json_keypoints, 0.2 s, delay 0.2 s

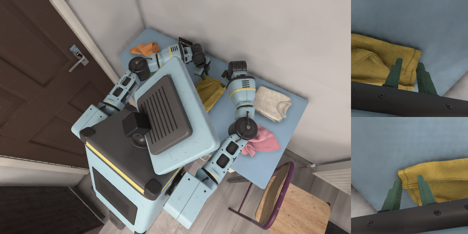R 698 -78 864, 14 20 -97, -99 3 -14, 31. L 681 54 866, 14 -21 -97, 99 3 14, 29. Base. Camera 106 -243 1746, 26 30 -92, 58 -81 -10
{"right": {"points": [680.9, -102.3, 980.2, 722.8, -78.7, 867.4, 672.3, -77.1, 860.5]}, "left": {"points": [663.3, 79.2, 982.2, 704.6, 54.8, 869.5, 656.5, 53.4, 862.7]}, "base": [0.0, 0.0, 0.000]}

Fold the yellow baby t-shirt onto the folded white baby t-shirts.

{"right": {"points": [690.8, -96.6, 974.8, 733.5, -73.1, 862.2, 683.0, -71.4, 854.9]}, "left": {"points": [670.6, 76.7, 976.1, 712.5, 52.3, 863.7, 664.4, 50.9, 856.6]}, "base": [0.1, -0.2, 0.000]}
